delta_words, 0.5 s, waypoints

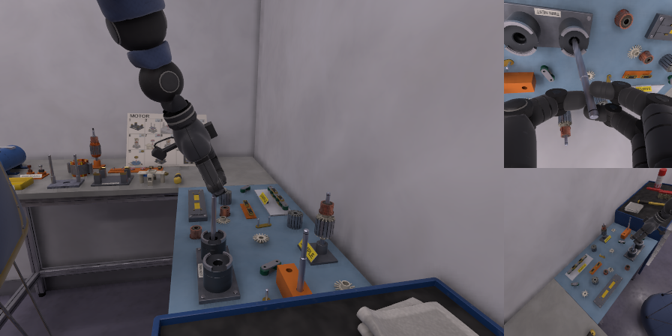R -70 223 602, 35 87 33, -31 -22 92, 0, tips 0 -13 159, 15 10 161, -15 5 158. Base. Camera 417, 1 28 96, 100 -4 0

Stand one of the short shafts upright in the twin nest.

R left 3 down 4 away 1 tipaway 1 ccw 20 open 1t500503497i500494497m500500500 B500500500
